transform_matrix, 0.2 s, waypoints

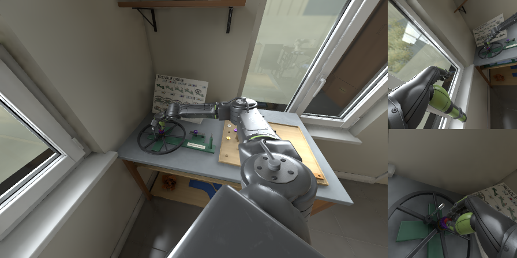R 610 -359 107, 18 0 -98, 98 -4 18, 5, tips 15 38 124, 24 56 125, 6 58 126, -10 40 66, -21 39 60. L 204 272 499, 24 -11 -97, -86 43 -26, 96, tips 15 12 123, 21 -106 124, 4 -106 125, -13 -107 122, -28 -104 102. Base. Head -48 42. Camera 74 -60 618, 50 -55 -67, -74 -67 0
right matrix: 0.040 0.983 0.182 0.610 0.999 -0.040 -0.004 -0.359 0.004 0.182 -0.983 0.107; gripper: 0.005; thumb: 0.015 0.038 0.124; index: 0.024 0.056 0.125; middle: 0.006 0.058 0.126; ring: -0.010 0.040 0.066; little: -0.021 0.039 0.060
left matrix: -0.443 -0.865 0.237 0.204 -0.897 0.429 -0.109 0.272 -0.008 -0.261 -0.965 0.499; gripper: 0.096; thumb: 0.015 0.012 0.123; index: 0.021 -0.106 0.124; middle: 0.004 -0.106 0.125; ring: -0.013 -0.107 0.122; little: -0.028 -0.104 0.102
base: 0.000 0.000 0.000
head: -0.836 0.734

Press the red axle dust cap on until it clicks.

right matrix: 0.047 0.990 0.133 0.603 0.997 -0.038 -0.064 -0.358 -0.058 0.136 -0.989 0.089; gripper: 0.003; thumb: 0.016 0.038 0.124; index: 0.023 0.056 0.125; middle: 0.006 0.055 0.127; ring: -0.010 0.040 0.067
left matrix: -0.443 -0.865 0.236 0.204 -0.897 0.430 -0.107 0.272 -0.009 -0.259 -0.966 0.499
